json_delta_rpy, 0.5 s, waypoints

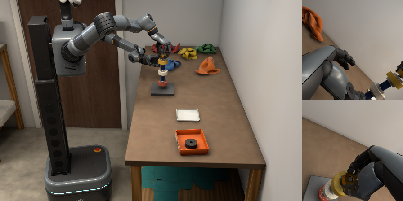R 584 -168 240, 1 1 -100, 80 -59 0, 24, tips 17 22 124, 25 64 125, 6 61 125, -14 43 56. L 574 -12 126, 7 -100 0, -100 -7 0, 68, tips 16 -4 123, 27 -89 125, 6 -89 124, -13 -41 66. Camera 189 -1934 934, 16 86 -48, 98 -18 0

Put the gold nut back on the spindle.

{"right": {"position": {"x": -4.2, "y": -0.8, "z": -2.4}, "rotation": {"roll": -0.1, "pitch": 0.8, "yaw": -54.9}, "grip": 0.10, "thumb": {"thumb_x": 2.1, "thumb_y": 21.4, "thumb_z": -5.2}, "index": {"index_x": -1.1, "index_y": -11.4, "index_z": -3.2}, "middle": {"middle_x": 0.0, "middle_y": -11.7, "middle_z": -5.0}, "ring": {"ring_x": 0.1, "ring_y": 0.0, "ring_z": -0.1}}, "left": {"position": {"x": 0.2, "y": -0.2, "z": -0.1}, "grip": 0.70, "thumb": {"thumb_x": 0.2, "thumb_y": -0.7, "thumb_z": 0.0}, "index": {"index_x": 0.3, "index_y": -0.2, "index_z": -0.1}, "middle": {"middle_x": 0.0, "middle_y": -0.7, "middle_z": -0.1}, "ring": {"ring_x": -0.2, "ring_y": 0.0, "ring_z": 0.1}}}
